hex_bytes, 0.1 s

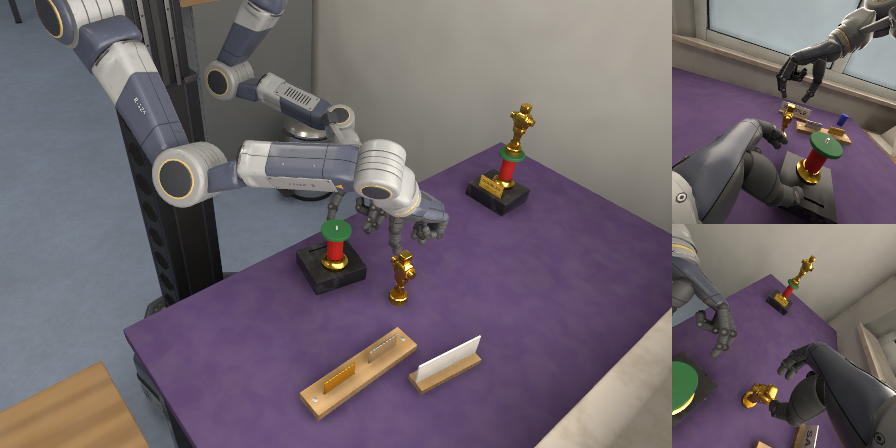R 156 621 686, 0 100 0, 77 0 64, 38, tips 15 20 125, 23 73 125, 6 73 125, -10 40 66, -21 39 60. L 59 682 810, -34 57 -75, -87 11 48, 66, tips 15 -6 125, 24 -87 126, 6 -87 125, -10 -40 66, -21 -39 60. Base. Camera 774, 3 65 76, 100 -5 0

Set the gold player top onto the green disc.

7F28028498028028529D58008008008008008008008008008008008008008008008008008008008008005EB7FB7C9800800831800800842800800800800800800800800800800
